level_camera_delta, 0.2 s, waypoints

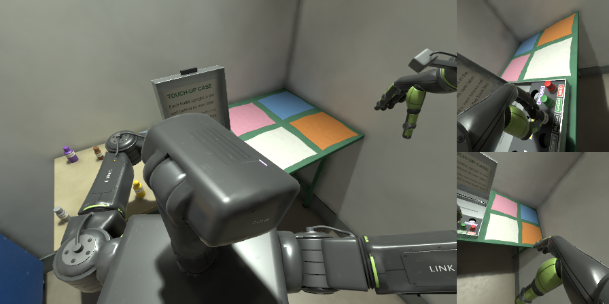R 396 300 441, 0 100 0, 1 0 100, 96, tips 15 -12 123, 21 106 124, 4 106 125, -13 107 122, -28 104 102. L 33 605 565, 2 100 4, -33 5 -94, 13, tips 15 -29 124, 23 -59 125, 6 -55 125, -10 -43 56, -22 -42 51. Base. Camera 1497, 0 68 73, 100 1 0

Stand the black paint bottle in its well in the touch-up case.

R500500500500500500500 L500503500500500500487t502490497i498509497m500501500r500500500l500500500 B500500500
